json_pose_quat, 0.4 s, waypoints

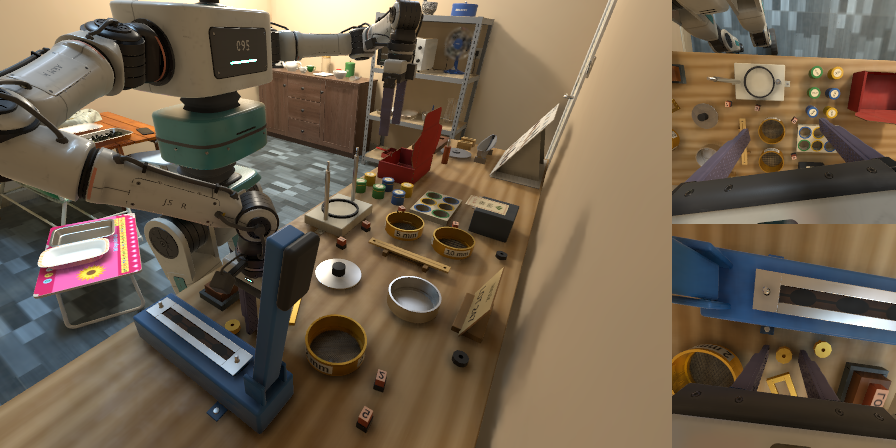R 398 -348 14, 0 0 -100, -98 18 0, 54. L 458 224 288, 0 0 -100, 0 100 0, 128. Base. Camera 658 -700 524, -30 80 -52, 92 38 5
{"right": {"position": [0.398, -0.348, 0.014], "rotation": [0.002, 0.640, -0.768, -0.002], "gripper": 0.054}, "left": {"position": [0.458, 0.224, 0.288], "rotation": [0.000, 0.000, -1.000, 0.000], "gripper": 0.128}, "base": [0.000, 0.000, 0.000]}

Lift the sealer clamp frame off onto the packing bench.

{"right": {"position": [0.390, -0.359, 0.097], "rotation": [-0.001, 0.587, -0.810, 0.000]}}
